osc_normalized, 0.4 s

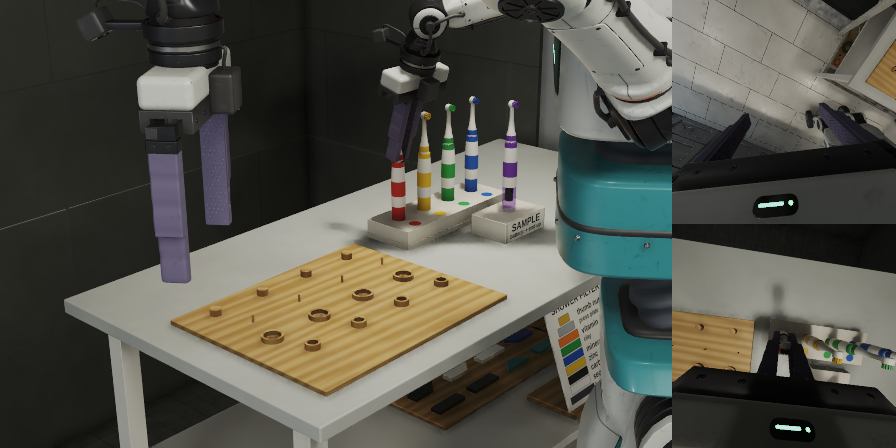R 403 -572 165, 22 -15 -96, -58 -82 0, 16. L 470 422 391, 0 0 -100, 0 -100 0, 128. Base. Camera 178 1340 769, 16 -92 -36, -99 -17 -2

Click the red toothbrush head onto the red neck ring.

[0.001, 0.003, 0.030, -0.003, -0.006, -0.001, 0.46, 0.000, 0.000, 0.000, 0.000, 0.000, 0.000, -1.00, 0.000, 0.000, 0.000]
